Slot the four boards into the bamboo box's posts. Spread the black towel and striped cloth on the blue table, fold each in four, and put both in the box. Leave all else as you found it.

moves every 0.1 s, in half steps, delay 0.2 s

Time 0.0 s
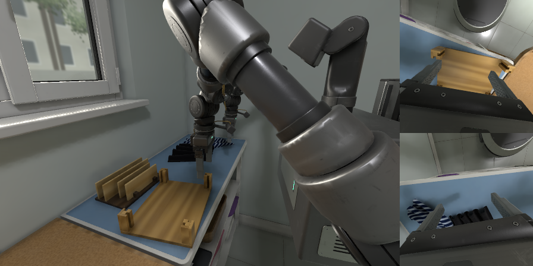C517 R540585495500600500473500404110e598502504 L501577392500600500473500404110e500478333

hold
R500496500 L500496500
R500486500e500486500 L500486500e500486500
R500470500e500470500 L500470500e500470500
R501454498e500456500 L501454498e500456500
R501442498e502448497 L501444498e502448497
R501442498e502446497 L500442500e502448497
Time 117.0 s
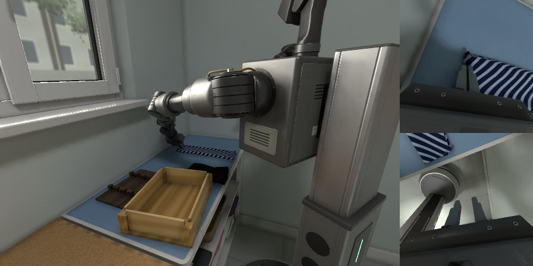C517 R578572505512599494546500589026e623475520 L465612535528578556594490468003e457527439

L561448474498504503500
L561456474497504505500
L554466479
L535478485498502503500
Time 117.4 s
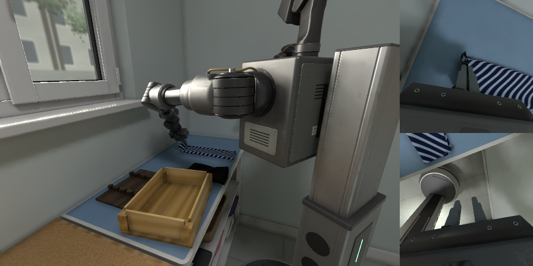C517 R578572504512599494546500589026e623475520 L476601530526580555594493466003e453516436

L517490492
hold
hold
L500500500
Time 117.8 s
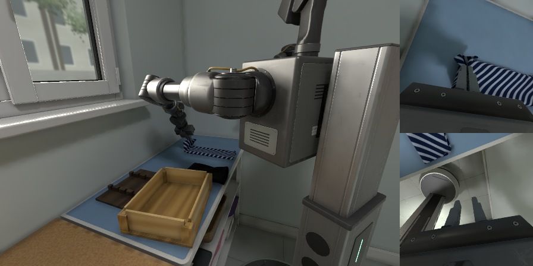C517 R578572505512599494546500589026e623475520 L480598529525580554594494466003e453513436

hold
L505496496
L521488490499500502500
L542478481498498503500
L568468472497498505500
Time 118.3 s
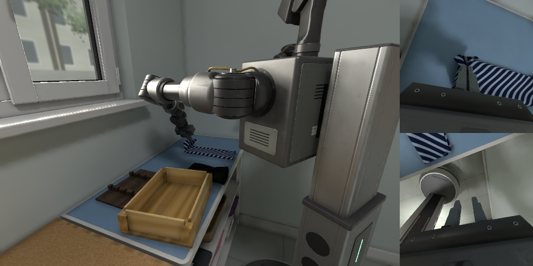C517 R578572505512599494546500589026e623475520 L481598528525581554594494466003e452512436

L584462466495498507500
L594464463495498507500
L597474462495496507500e533460525
L595492461495496507500
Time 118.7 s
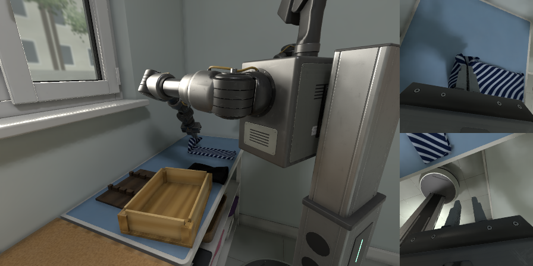C517 R578572505512599494546500589026e623475520 L494592523522582552594496467003e454505437

L595508461494496508500
L592524461495498507500
L588532464495498507500
L584538466495496507500
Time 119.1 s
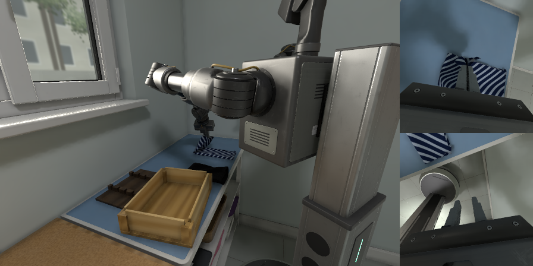C517 R578572505512599494546500589026e623475520 L512591516516585550595500470003e463501444

L582538466495496507500
L575538469497498508500
L569538470498498506500e565520535
L563538473497498505500e563522531
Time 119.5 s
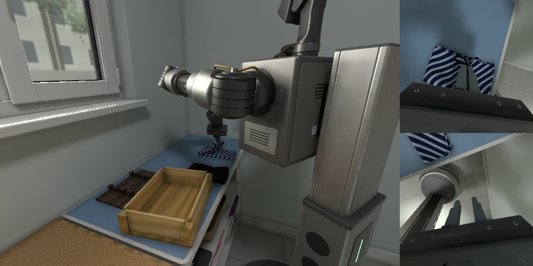C517 R578572505512599494546500589026e623475520 L528598509512587548596503472003e474505451

L557536474498498503500e558520525
L548530480498498503500e551520521
L540524484
L524514490
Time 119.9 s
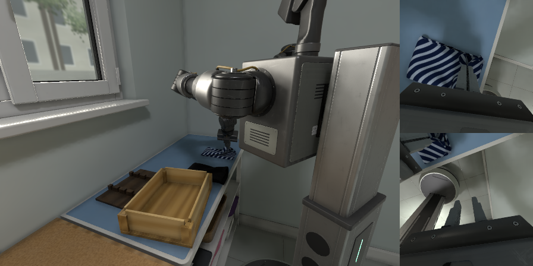C517 R578572505512599494546500589026e623475520 L541605504508588547596506473003e485509456

L508506496499500502500
hold
hold
hold
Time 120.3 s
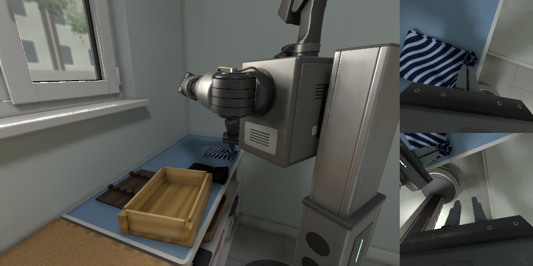C517 R578572505512599494546500589026e623475520 L544607503507588547596506473003e489511458

hold
L500500500500500500526
hold
hold
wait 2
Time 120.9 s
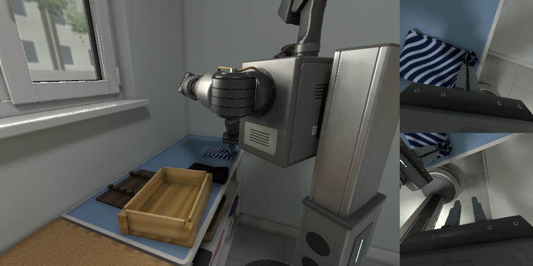C517 R578572505512599494546500589026e623475520 L544607503507588546596506473018e489511458

hold
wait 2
L505496496
L518488491
L525470488
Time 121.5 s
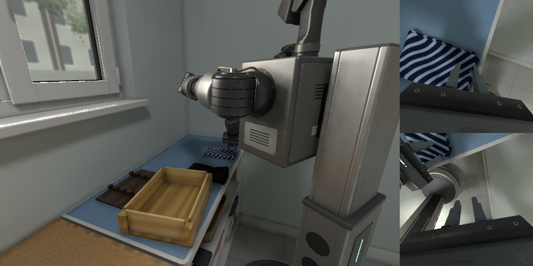C517 R578572505512599494546500589026e623475520 L544607502507588546596506473029e489511458

L509444494494502501500
L477432506486502503500
L432456521473504503500
L401490531463508504500
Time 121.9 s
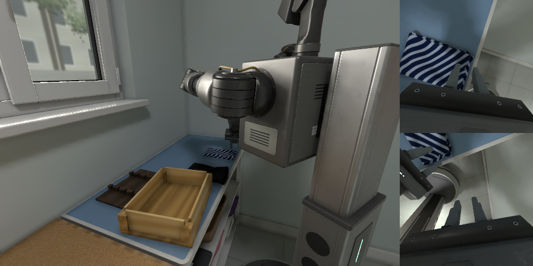C517 R578572505512599494546500589026e623475520 L545598502507590543596506472029e489504457

L383510536458508505500
L383514536458510505500
L387512534458508505500
L395510529461508504500
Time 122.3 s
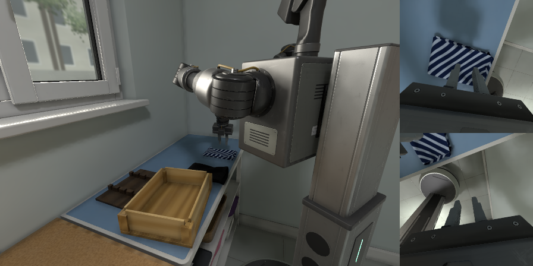C517 R577572505512599494546500589026e623475520 L525598508506598519594501466029e484501455

L415506524468506505500
L440504517479504502500
L469500510489502502500
hold
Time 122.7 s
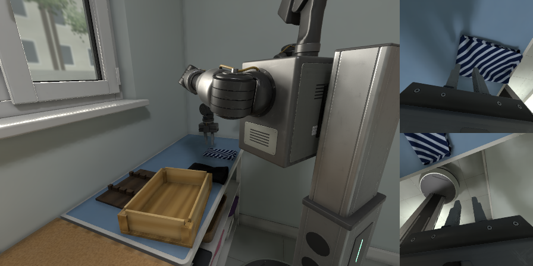C517 R578572505512599494546500589026e623475520 L507600513504600496593494462029e493505458

hold
hold
L503520499500500500519
L503538499e505538503
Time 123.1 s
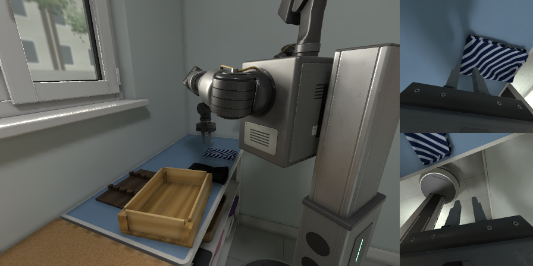C517 R578572505512599494546500589026e623475520 L506600513504600495592495462029e495505459

L506558499e511554505
L504562501e515556503
L505556503e520548502
Re498494496 L504540505e519536501
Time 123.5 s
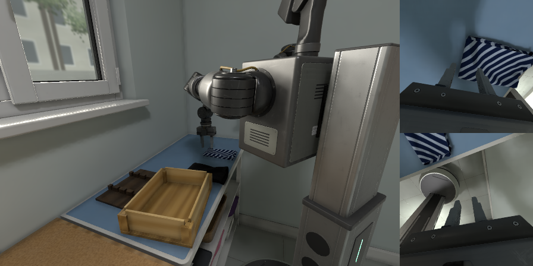C517 R578572505512599494546500589026e623475520 L507609513504600494592494462048e497514460

L502522504
hold
hold
hold
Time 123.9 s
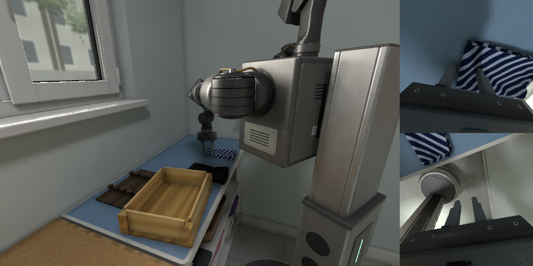C517 R578572505512599494546500589026e623475519 L508614514504600494592494462048e499519460

hold
R500500500 L500502500500500500460
L500502500500500500460
L500502500500500500460
L500502500500500500460
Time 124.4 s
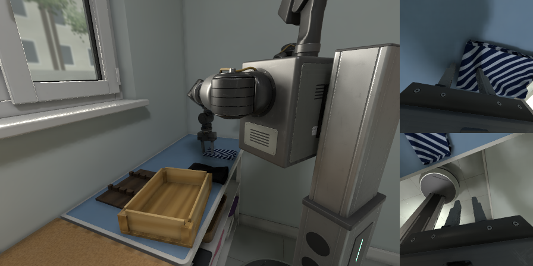C517 R578572504512599494546500589026e623475519 L508614514504600495592495462041e499519460

hold
hold
hold
hold
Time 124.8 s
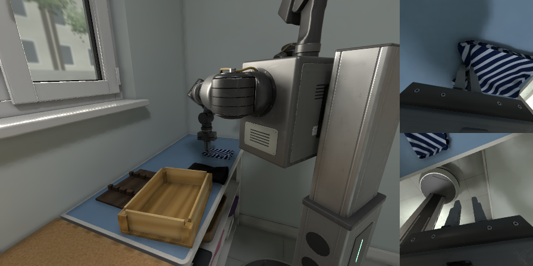C517 R578572504512599494546500589026e623475519 L508614514504600495592494462005e499518460

hold
hold
L497506501
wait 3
L501494498499496502500
L503470495499490502500
L510438492498484503500
L514404487497476505500
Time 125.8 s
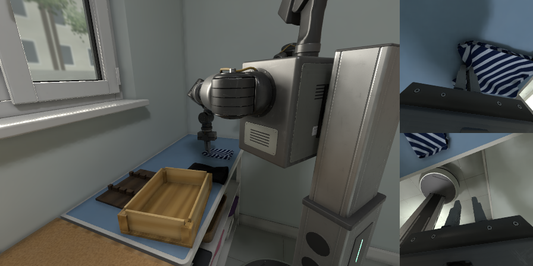C517 R578572505512599494546500589026e623475519 L508611513503600494594495466005e499517460

L520386482494472505500
L519378479494468505500
L514382473495466504500e487410486
L504386462495462504500e479398478
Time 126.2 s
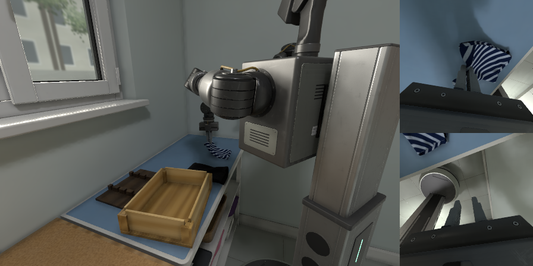C517 R578572505512599494546500589026e623475519 L512590510501600492599498484005e496503459

L489398446493460503500e458402466
L473414430493458500500e436414456
L456432416492456497500e417426445
L447448405492456497500e402442435
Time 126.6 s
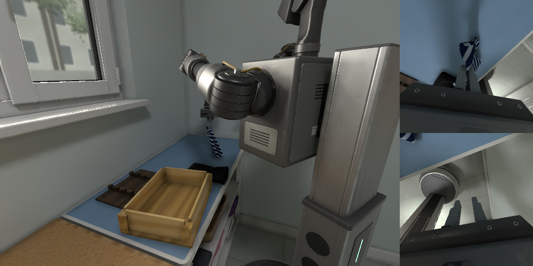C517 R578572505512599494546500589026e623475520 L509571500502599490599499510005e488485453

L440458400492456497500e395458427
L440460400494458498500e399462421
L438462399493458495500e408458412
L440462400493458495500e411466407
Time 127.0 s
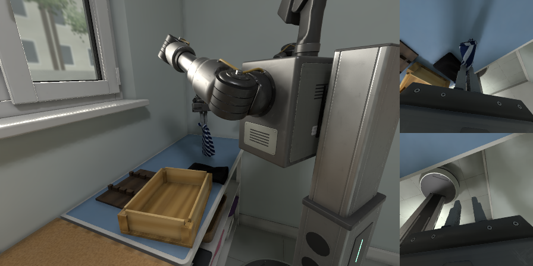C517 R577572505512599494546500589026e623475520 L498563482506599488593499538005e469475439

L439462398493456495500
L440462400494456498500
L438462399494456498500
L437462401492458497500e441472384
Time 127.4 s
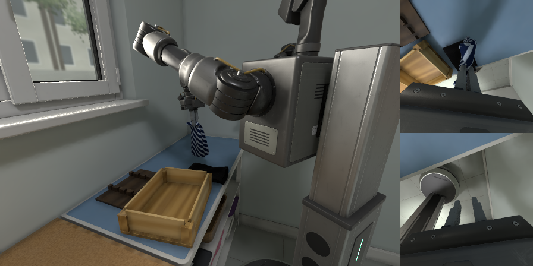C517 R578572505512599494546500589026e623475520 L488557465512599487581498559005e452470421

L442464401493458495500e451472381
L450470407493458495500
L461478412495458497500
L468488420495458497500
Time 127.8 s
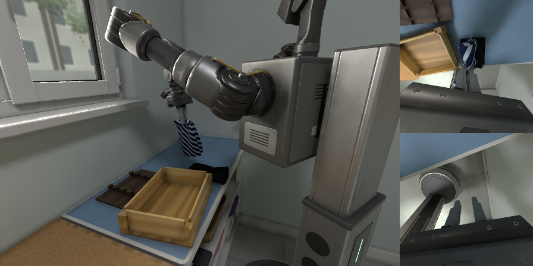C517 R578572504512599494546500589026e623475519 L476549445518598489558499581005e441466399

L475494424495456497500
L482498427496456495500
L489502432496458495500
L494506435498458496500
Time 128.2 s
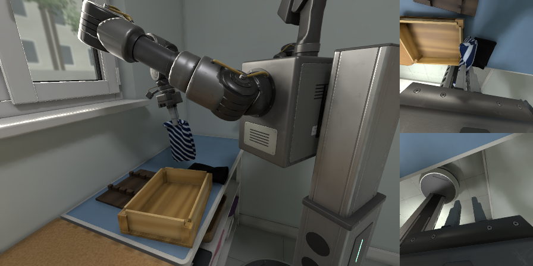C517 R578572505512599494546500589026e623475519 L472548430524597493533499594005e434470380

L494508445498464496500
L496506456498470496500e490522437
L499504473499482497500
L501502488498490499500
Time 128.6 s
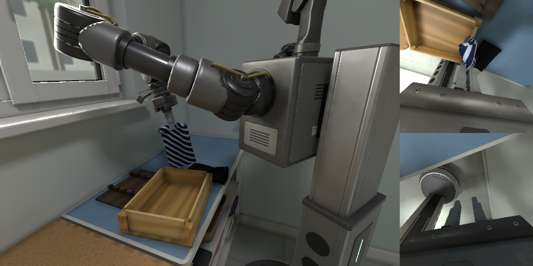C517 R577572504512599494546500589026e623475519 L471549421527596497512500599005e430476365

hold
hold
hold
hold
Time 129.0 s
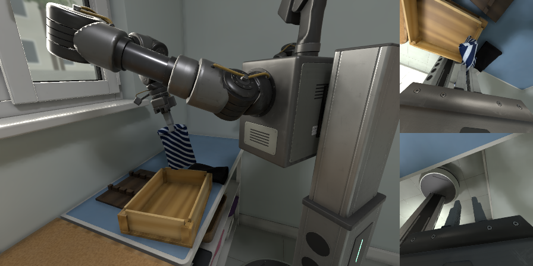C517 R578572505512599494546500589026e623475520 L471550420528596497508500600005e430477363

hold
L501498498
L499496497
hold
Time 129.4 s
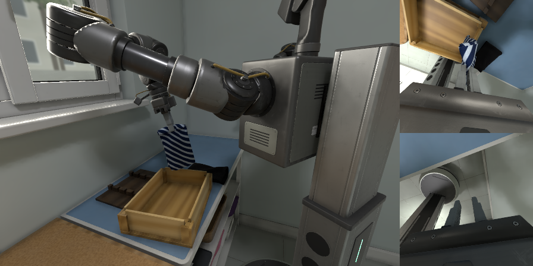C517 R578572505512599494546500589026e623475520 L471550419528596497508500600005e430477363

hold
L500500500
hold
hold
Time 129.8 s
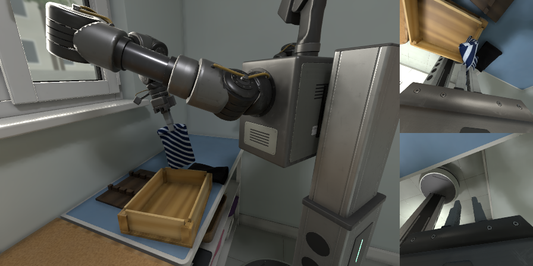C517 R578572504512599494546500589026e623475519 L471549419528596497508500600005e430477362

hold
hold
hold
hold
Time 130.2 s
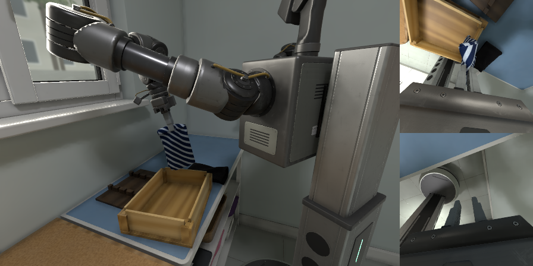C517 R578572505512599494546500589026e623475519 L471549419528596497508500600005e430477362

hold
hold
hold
L500522500501500498500
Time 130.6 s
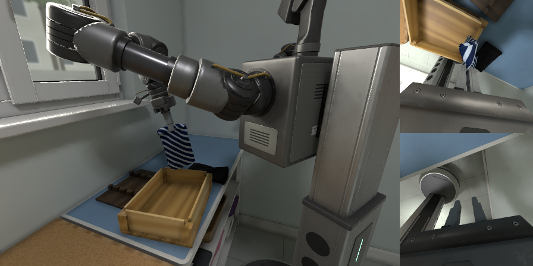C517 R578572505512599494546500589026e623475520 L471549419528596497508500600005e430477362

L501546498501500496500
L499578497500500493500
L498596496500500490500
L496604481500500490500e485560494
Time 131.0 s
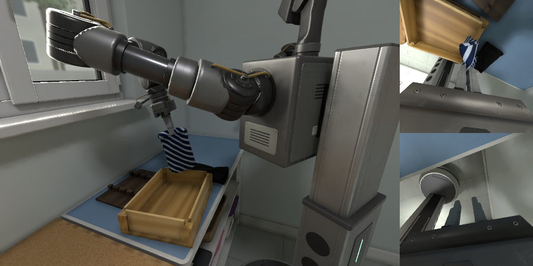C517 R578572505512599494546500589026e623475520 L471559419531595497509500600005e428482363

L496598463500498493500
L496584446501498496500
L497572434501498496500
L494568428501500496500e500568432
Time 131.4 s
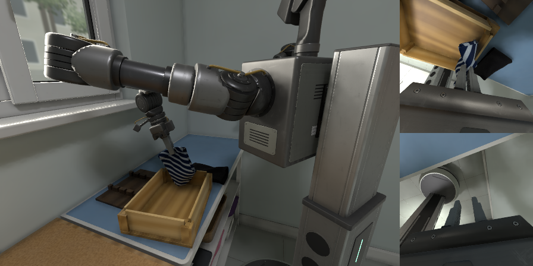C517 R578572505512599494546500589026e623475519 L470577412536593497508500600005e425493359

L492568427501500496500
L492566427498500496500
L495566426498500496500
L496564429499500497500
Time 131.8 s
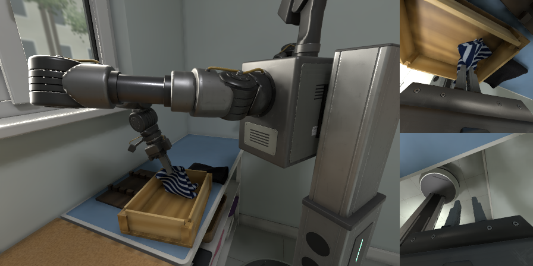C517 R577572505512599494546500589026e623475519 L469589399538592497508500600005e426505346

L494562431
L494554438
L495546443501500503500
L496538453499500504500
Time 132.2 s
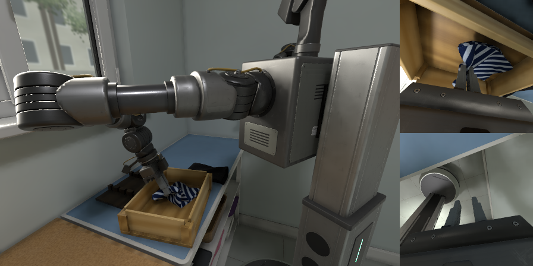C517 R578572504512599494546500589026e623475519 L468601386540592497508500600005e429513334

L496532461499500504500
L498518474
hold
hold
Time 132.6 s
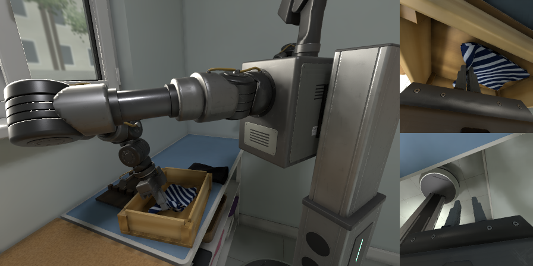C517 R578572505512599494546500589026e623475519 L467607378538592497509500600005e432516327

hold
hold
hold
L499500502
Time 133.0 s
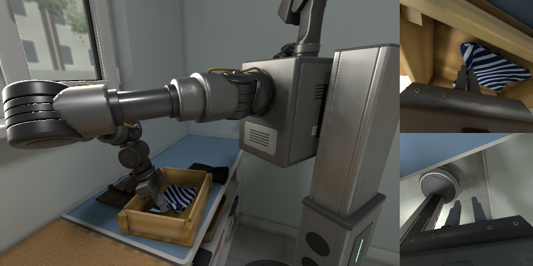C517 R578572505512599494546500589026e623475519 L467607378538593497509500600005e432516327

L501502503
hold
hold
hold
L500498500500500500531
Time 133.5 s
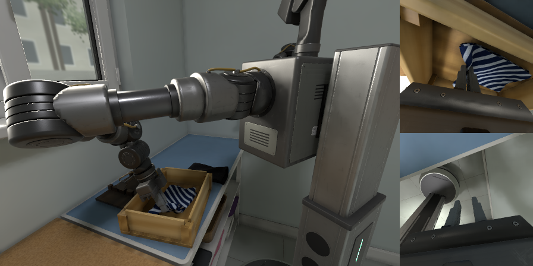C517 R578572505512599494546500589026e623475519 L467607379538593497509500600005e432515328

hold
hold
hold
hold
hold
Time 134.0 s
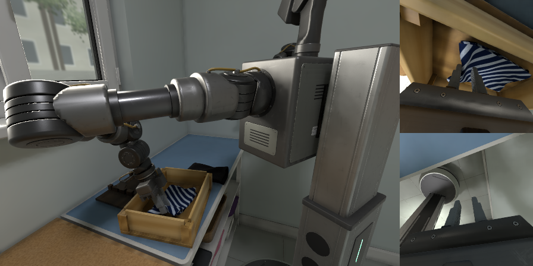C517 R578572505512599494546500589026e623475519 L467607379538593497509500600036e432515328

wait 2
L501498498
L501480496501500496500
L499460497500498490500
L501434520
L504420547499498497500
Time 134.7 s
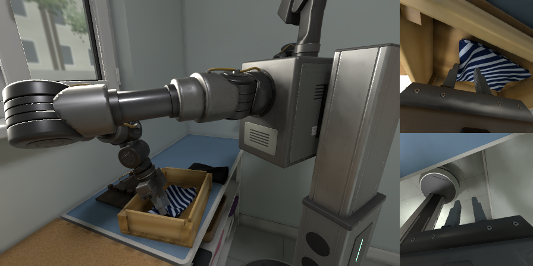C517 R578572505512599494546500589026e623475519 L467605378539592497509500600036e433516325

L510416570501508503500
L515426581501520506500
L520448587504540508500e457454626
L523470586506558509500
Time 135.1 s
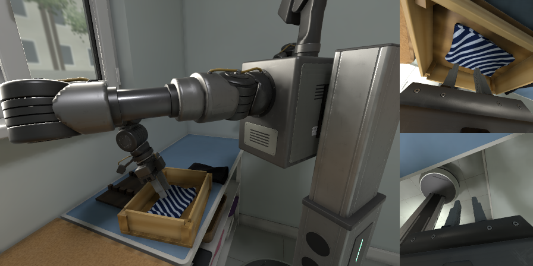C517 R578572504512599494546500589026e623475519 L469589389540592496513499599036e429510335

L524488585509568508500
L522494581509570508500
L522496581509570508500e504452656
L520494580508570510500e519448656
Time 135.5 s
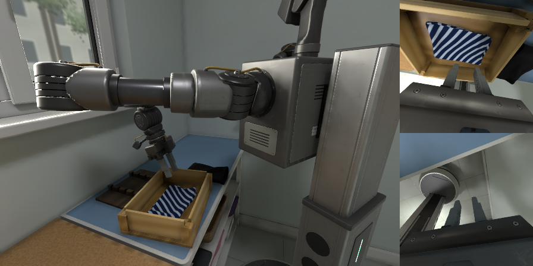C517 R577572505512599494546500589026e623475519 L472585404531594487546497589036e424503364

L519494581509570511500e528454646
L521498582509570508500e540460637
L521506585508570506500e549462631
L520514587508570503500e554476622
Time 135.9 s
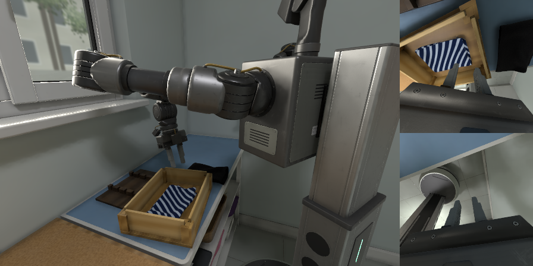C517 R578572505512599494546500589026e623475519 L477584421515597480585498553036e428494393

L521528590505570496500e548500606
L522540591504570491500e550522600
L521550592502568487500e552532594
L521550590502566487500
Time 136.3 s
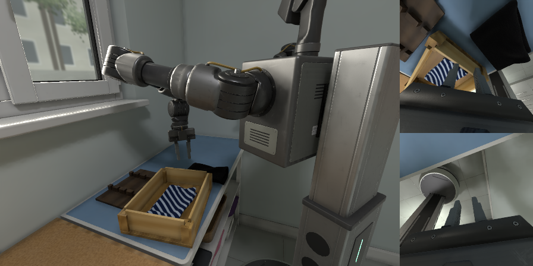C517 R578572505512599494546500589026e623475519 L480588436507597478599496514036e438492415

L518544573501554488500
L513532555501540491500
L507518529502522494500
hold
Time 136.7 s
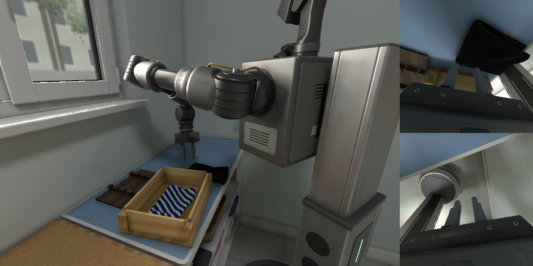C517 R578572505512599494546500589026e623474520 L484597452506597475596488474036e447498429

hold
hold
hold
L498518496500500500512
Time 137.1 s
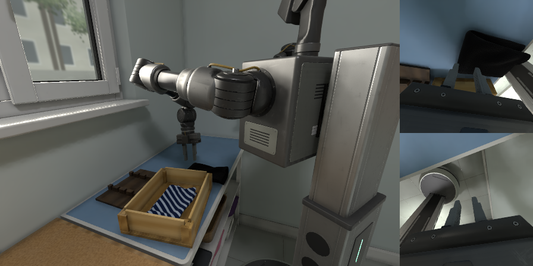C517 R577572504512599494546500589026e623474520 L484598454506597476594486468036e448498430

L494538491
L491558484
L492560487
L496554495
